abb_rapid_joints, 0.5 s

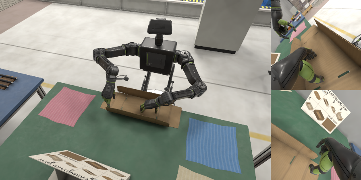R joints 105 40 -89 89 73 -77 51, 589 -185 102, 0 0 -100, 100 0 0, 44, tips 15 7 120, 15 88 121, 6 44 74, -10 40 66, -22 39 59. L joints 81 31 -68 79 105 -77 -44, 517 69 17, 1 -1 -100, 1 100 -1, 77, tips 15 -1 124, 21 -92 125, 4 -92 125, -12 -93 122, -27 -93 108. Torso joints 237. Base. Camera 1233 220 1014, -64 -23 -73, -32 95 -2
T_ROB_R: MoveAbsJ [104.9,40.0,-89.4,89.2,73.0,-76.6,51.0], vmax, fine, tool0;
T_ROB_R: g_MoveTo 43.9;
T_ROB_R: Set_thumb [15.0,6.7,120.4];
T_ROB_R: Set_index [14.6,87.7,120.9];
T_ROB_R: Set_middle [6.2,43.6,74.4];
T_ROB_R: Set_ring [-10.0,40.1,65.9];
T_ROB_R: Set_little [-21.5,39.0,59.3];
T_ROB_L: MoveAbsJ [81.0,30.7,-68.4,79.5,104.8,-77.3,-44.4], vmax, fine, tool0;
T_ROB_L: g_MoveTo 76.7;
T_ROB_L: Set_thumb [15.1,-0.7,124.4];
T_ROB_L: Set_index [21.1,-92.4,125.4];
T_ROB_L: Set_middle [3.9,-92.5,125.4];
T_ROB_L: Set_ring [-12.4,-92.9,121.6];
T_ROB_L: Set_little [-27.4,-93.4,107.7];
Set_torso [236.6];
Set_base [0.0,0.0,0.0];

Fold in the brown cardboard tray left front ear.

T_ROB_R: MoveAbsJ [102.5,40.9,-90.3,91.0,70.0,-75.4,54.4], vmax, fine, tool0;
T_ROB_R: g_MoveTo 43.5;
T_ROB_R: Set_thumb [14.9,6.6,120.4];
T_ROB_R: Set_index [14.6,87.6,121.0];
T_ROB_R: Set_middle [6.2,43.6,74.6];
T_ROB_R: Set_ring [-10.1,40.2,65.3];
T_ROB_R: Set_little [-21.2,39.1,59.3];
T_ROB_L: MoveAbsJ [79.9,30.6,-69.2,79.1,104.2,-76.9,-44.9], vmax, fine, tool0;
T_ROB_L: g_MoveTo 61.9;
T_ROB_L: Set_thumb [15.2,-12.0,125.2];
T_ROB_L: Set_index [21.3,-92.1,125.4];
T_ROB_L: Set_middle [3.9,-90.6,126.1];
T_ROB_L: Set_ring [-12.5,-92.7,121.6];
T_ROB_L: Set_little [-27.7,-94.3,107.0];
